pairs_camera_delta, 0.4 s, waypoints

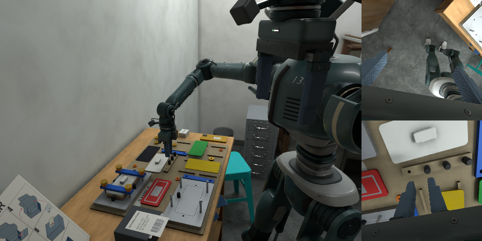R -55 148 1099, 4 92 38, 31 -38 87, 21. L 159 -29 378, 3 92 39, -18 -37 91, 110. Base. Camera 649, -3 -92 -39

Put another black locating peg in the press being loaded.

R: position x=-3 y=-1 z=+16 rotation rx=+0.1 ry=+0.0 rz=+0.1 | L: position x=+0 y=+0 z=+0 | base forward=+0 left=+0 turn_left=+0.0
